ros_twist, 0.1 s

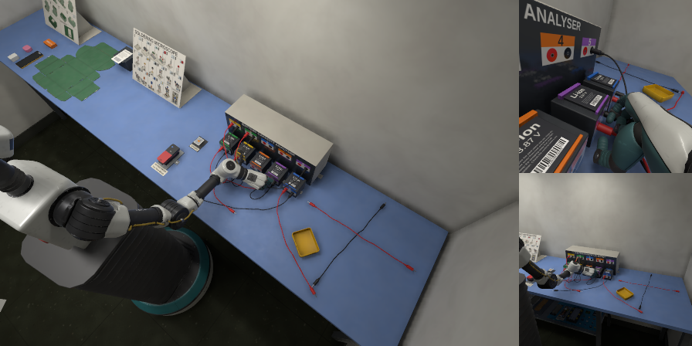R 558 -463 26, 43 -29 -86, -9 -95 28, 12, tips 17 28 107, 17 67 107, 6 44 70, -10 41 62, -22 39 57. Base. Camera 9 -739 1207, 42 25 -87, 46 -89 -3

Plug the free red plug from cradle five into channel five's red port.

twist: {linear: {x: -0.004, y: 0.001, z: 0.006}, angular: {x: 0.00, y: 0.00, z: 0.00}}
gripper: {position: 0.012}
thumb: {thumb_x: 0.000, thumb_y: 0.000, thumb_z: 0.000}
index: {index_x: 0.000, index_y: 0.000, index_z: 0.000}
middle: {middle_x: 0.000, middle_y: 0.000, middle_z: 0.012}
ring: {ring_x: 0.000, ring_y: 0.000, ring_z: 0.000}
little: {little_x: 0.000, little_y: 0.000, little_z: 0.000}
cmd_vel: {linear: {x: 0.000, y: 0.000}, angular: {z: 0.00}}
